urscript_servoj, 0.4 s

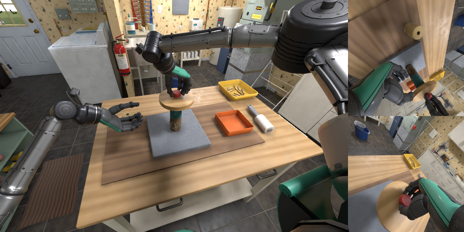R joints 114 30 -114 88 77 -97 118, 550 -193 254, 0 -1 -100, 43 -90 0, 30, tips 16 26 124, 21 71 125, 3 71 125, -12 66 122, -27 69 110. L joints 36 24 -30 99 72 -71 135, 520 -24 223, 20 -98 3, -12 0 99, 42, tips 15 -18 124, 21 -75 125, 4 -76 126, -12 -76 122, -27 -78 109. Torso joints 349. Base. Head -19 40. Camera 96 -27 554, 70 -25 -67, -32 -95 1
servoj([1.9931, 0.5182, -1.9908, 1.5342, 1.3474, -1.6870, 2.0571]) # right
rq_move(174) # right
set_thumb([0.016, 0.026, 0.124]) # right
set_index([0.021, 0.071, 0.125]) # right
set_middle([0.003, 0.071, 0.125]) # right
set_ring([-0.012, 0.066, 0.122]) # right
set_little([-0.027, 0.069, 0.110]) # right
servoj([0.6224, 0.4114, -0.5245, 1.7311, 1.2505, -1.2392, 2.3570]) # left
rq_move(144) # left
set_thumb([0.015, -0.018, 0.124]) # left
set_index([0.021, -0.075, 0.125]) # left
set_middle([0.004, -0.076, 0.126]) # left
set_ring([-0.012, -0.076, 0.122]) # left
set_little([-0.027, -0.078, 0.109]) # left
set_torso([0.349])
set_base([0.000, 0.000, 0.0000])
set_head([-0.3290, 0.6984])

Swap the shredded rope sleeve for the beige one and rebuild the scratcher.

servoj([2.0516, 0.8419, -2.0029, 1.8312, 1.2075, -1.1841, 1.2956]) # right
rq_move(214) # right
set_thumb([0.016, 0.040, 0.120]) # right
set_index([0.020, 0.062, 0.123]) # right
set_middle([0.004, 0.066, 0.124]) # right
set_ring([-0.012, 0.065, 0.122]) # right
set_little([-0.027, 0.068, 0.110]) # right
servoj([0.6239, 0.4116, -0.5243, 1.7322, 1.2502, -1.2403, 2.3593]) # left
set_index([0.021, -0.074, 0.125]) # left
set_middle([0.004, -0.075, 0.126]) # left
set_base([0.000, 0.000, -0.0001])
set_head([-0.3276, 0.6979])
